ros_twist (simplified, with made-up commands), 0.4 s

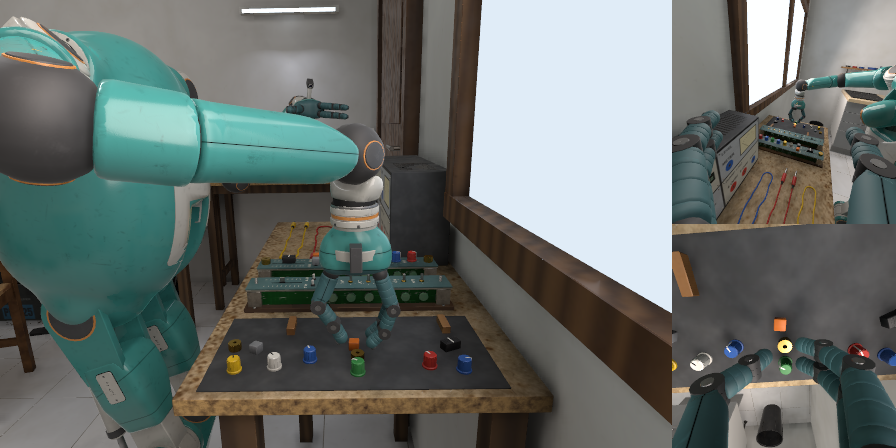R 444 -325 41, 1 0 -100, 100 -1 1, 23, tips 0 -21 145, 12 20 147, -12 20 147. L 368 293 339, 29 -96 -7, -96 -29 4, 126, tips 0 75 145, 12 -74 147, -12 -74 147. Base. Camera 425 -809 314, -1 97 -25, 100 1 -2

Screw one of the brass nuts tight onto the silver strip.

right_twist: {linear: {x: -0.002, y: 0.002, z: -0.047}, angular: {x: 0.00, y: 0.00, z: 0.00}}
right_gripper: {position: 0.024}
right_thumb: {thumb_x: 0.000, thumb_y: 0.000, thumb_z: 0.000}
right_index: {index_x: 0.000, index_y: 0.000, index_z: 0.000}
right_middle: {middle_x: 0.000, middle_y: 0.000, middle_z: 0.000}
left_twist: {linear: {x: 0.000, y: 0.000, z: 0.000}, angular: {x: 0.00, y: 0.00, z: 0.00}}
left_gripper: {position: 0.126}
left_thumb: {thumb_x: 0.000, thumb_y: 0.000, thumb_z: 0.000}
left_index: {index_x: 0.000, index_y: 0.000, index_z: 0.000}
left_middle: {middle_x: 0.000, middle_y: 0.000, middle_z: 0.000}
cmd_vel: {linear: {x: 0.000, y: 0.000}, angular: {z: 0.000}}
